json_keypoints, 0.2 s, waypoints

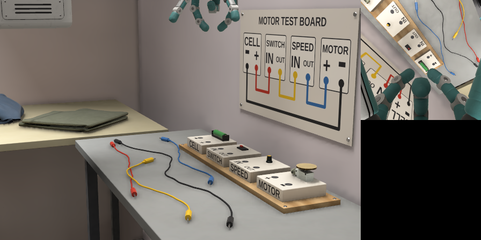R 495 -88 354, -2 -3 -100, 1 100 -3, 90, tips 0 -119 127, 111 -36 129, 11 15 147, 13 -17 93, -18 -5 147. Base. Camera -40 -1259 383, 35 92 -20, 93 -36 -1
{"arm": {"points": [497.5, -84.4, 474.1, 494.4, -142.9, 355.8, 495.3, -33.2, 352.5], "thumb": [0.0, -118.6, 127.4], "index": [111.4, -36.2, 129.4], "middle": [10.8, 15.1, 146.7], "ring": [12.8, -17.4, 93.2], "little": [-17.7, -5.5, 146.6]}, "base": [0.0, 0.0, 0.000]}

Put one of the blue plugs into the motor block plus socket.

{"arm": {"points": [500.7, -89.0, 429.2, 488.6, -158.8, 318.0, 486.7, -50.3, 303.9], "thumb": [0.0, -118.7, 127.3], "index": [111.7, -36.4, 129.2], "middle": [11.0, 15.1, 147.1], "ring": [12.8, -17.4, 92.9], "little": [-17.8, -5.5, 147.1]}, "base": [-0.1, -0.1, 0.000]}
